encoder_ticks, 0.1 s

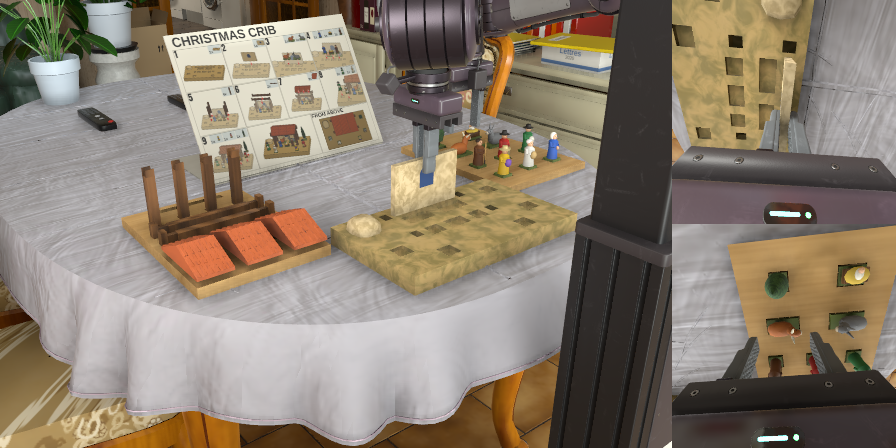R joints 5 0 7 74 -1 -79 -5, 467 -270 850, 0 1 -100, -2 -100 -1, 63. L joints -9 3 -50 91 38 -82 102, 289 -6 873, 0 1 -100, 100 -1 0, 9. Torso joints 945. Base. Camera -487 718 1252, 74 -52 -42, -58 -81 -2
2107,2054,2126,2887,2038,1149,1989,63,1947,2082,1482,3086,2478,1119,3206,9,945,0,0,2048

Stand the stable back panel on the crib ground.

2107,2054,2126,2887,2038,1149,1989,63,1942,2073,1492,3071,2471,1133,3202,0,945,0,0,2048
